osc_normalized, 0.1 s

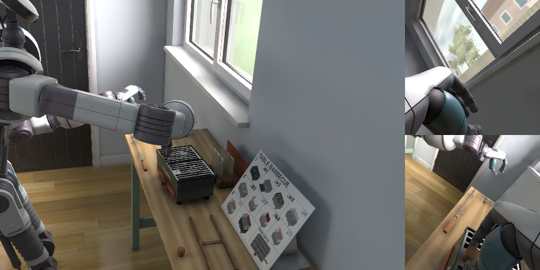R 615 -9 159, 0 0 -100, 4 100 0, 11, tips 20 36 153, 24 79 155, 9 55 84. L 649 550 184, 60 41 -69, -56 -40 -73, 24, tips 22 -36 153, 30 -80 155, 6 -81 155. Base. Camera 42 -1601 1053, 38 82 -43, 92 -39 7

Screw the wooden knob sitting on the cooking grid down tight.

[0.001, -0.002, -0.001, -0.002, 0.000, -0.079, 1.00, 0.000, 0.000, 0.000, 0.000, 0.000, 0.000, 0.000, 0.000, -0.008, 0.000, 0.000, 0.000, 0.000, 0.000, 0.000, 0.59, 0.000, 0.000, 0.000, 0.000, 0.000, 0.000, 0.000, 0.000, 0.000, 0.000, 0.000, 0.000]
